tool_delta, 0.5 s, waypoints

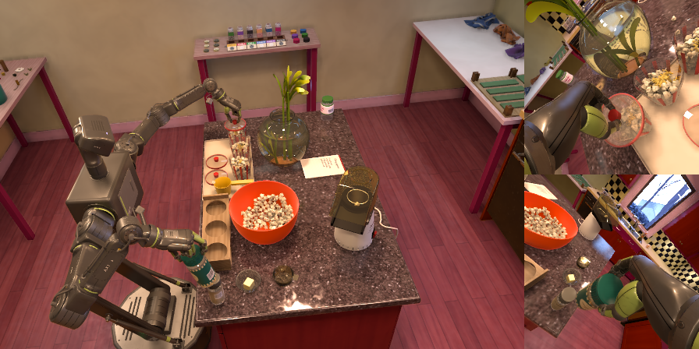R -292 1016 788, 21 98 0, 95 -20 25, 56, tips 15 10 124, 24 82 126, 6 82 125, -10 43 56, -22 41 51. L -225 1189 1764, 0 100 1, -99 0 17, 9, tips 15 -30 124, 15 -63 125, 7 -45 63, -10 -43 56, -22 -42 51. Base. Camera 2267, -5 66 75, 100 7 0

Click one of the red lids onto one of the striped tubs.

R500500500500500500485t502533493i498484498m500483496r499500500l500500500 L501496509500500500491t502485496i502515495m500501501r500500500l501501500 B500500500
